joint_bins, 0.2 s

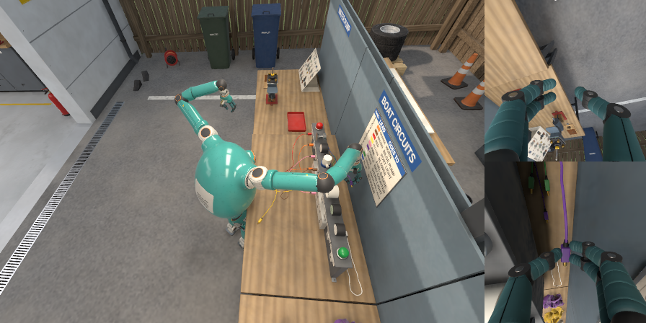R joints 115 91 -107 79 96 -89 52, 466 -559 1044, -5 -26 -96, 72 -68 14, 9, tips 0 -12 145, 12 14 146, -12 12 146. L joints 127 111 -83 127 111 -99 -27, 334 372 1152, 21 7 -98, -34 94 0, 28, tips 0 23 145, 12 -22 147, -12 -22 146. Torso joints 467. Base. Camera -441 -714 2197, 38 49 -78, 73 -68 -7

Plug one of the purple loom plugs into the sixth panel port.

160 136 124 140 117 111 135 0 128 128 128 128 128 128 128 128 128 129 128 129 128 128 127 128 56 128 128 128 128 128 128 128 128 128 127 128 128 128
